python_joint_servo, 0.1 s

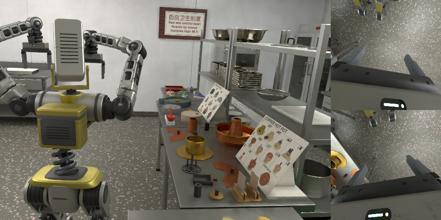R joints 147 11 -105 81 -35 98 -114, 341 -6 448, 0 0 -100, 0 100 0, 110. L joints 8 140 39 102 -26 109 -140, 243 240 497, 0 0 -100, 0 100 0, 110. Torso joints 402. Base. Camera -1139 -428 690, 96 1 -27, 2 -100 5
right.servo_j([2.559, 0.194, -1.831, 1.414, -0.617, 1.713, -1.984])
right.gripper.move(0.110)
left.servo_j([0.135, 2.452, 0.675, 1.775, -0.448, 1.910, -2.449])
left.gripper.move(0.110)
torso.move(0.402)
base.move(0.000, 0.000, 0.000)

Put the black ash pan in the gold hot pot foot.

right.servo_j([2.557, 0.195, -1.832, 1.413, -0.618, 1.713, -1.987])
left.servo_j([0.131, 2.455, 0.676, 1.772, -0.448, 1.909, -2.450])
base.move(0.007, 0.000, -0.023)
